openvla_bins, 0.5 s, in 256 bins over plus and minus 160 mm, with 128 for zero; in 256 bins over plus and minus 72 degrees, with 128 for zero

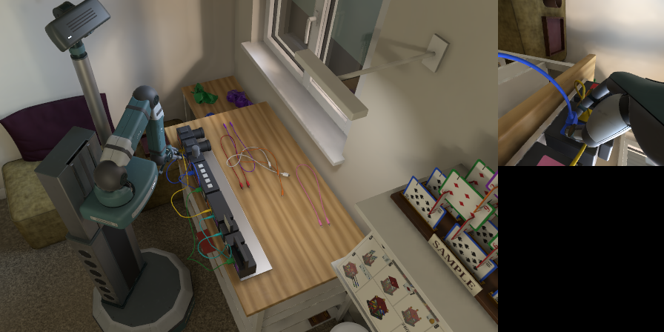R -352 -55 2043, 65 19 73, -51 -61 61, 6, tips 16 30 125, 19 58 125, 7 45 63. Base. Camera 2351, 4 -66 -75

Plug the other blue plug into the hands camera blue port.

122 131 126 128 128 128 0 128 128 128 128 128 128 128 128 128 128 128 128
